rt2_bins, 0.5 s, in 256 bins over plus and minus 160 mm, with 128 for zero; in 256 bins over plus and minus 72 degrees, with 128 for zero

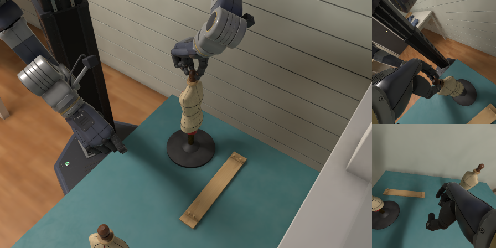R 491 -57 272, -4 42 -91, 100 9 0, 30, tips 16 16 107, 16 78 108, 6 44 74, -10 40 66, -22 40 59. L 432 193 338, 0 -1 -100, 99 16 0, 15, tips 16 -30 124, 24 -60 126, 7 -61 126, -10 -43 56, -22 -41 51. Base. Camera 1048 -194 989, -55 33 -77, 51 86 1

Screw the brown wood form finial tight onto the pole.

0 128 128 128 128 128 128 175 128 128 128 128 128 128 128 128 128 128 128 128 128 128 128 128 128 128 128 128 147 192 128 132 128 128 123 128 128 123 128 128 128 129 128 128 128 128 128 128
